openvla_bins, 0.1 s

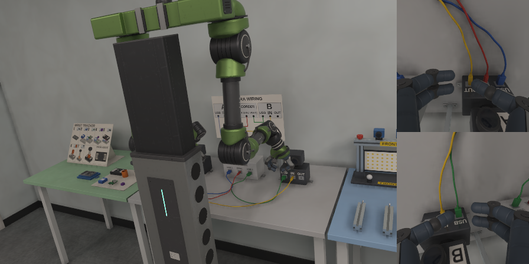R 391 190 1635, 8 83 56, -90 -19 40, 24, tips 0 -21 130, 12 20 130, -12 20 130. L -12 178 1886, 24 86 46, -81 -8 58, 24, tips 0 21 129, 12 -20 131, -12 -20 131. Base. Camera 1576, -15 -94 -29

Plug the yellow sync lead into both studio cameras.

114 122 129 128 132 123 49 128 128 128 128 128 128 128 128 128 132 122 117 128 125 122 48 128 128 128 128 128 128 128 128 128 128 128 128
